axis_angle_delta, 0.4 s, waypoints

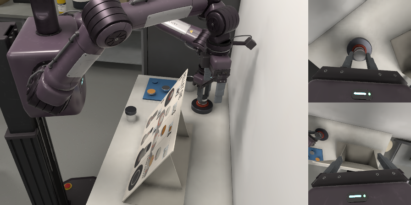R 551 -220 322, 0 0 -100, 0 -100 0, 110. L 625 81 66, 0 1 -100, -79 -61 0, 38. Base. Camera 289 -942 830, 9 79 -60, 99 -11 0

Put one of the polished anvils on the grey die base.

right position: -0.1 0.2 0.1
left position: 0.1 0.1 -0.5; rotation: -0.44 -0.85 0.30 0.3; gripper: 3.1
base: 0.0 0.0 0.0
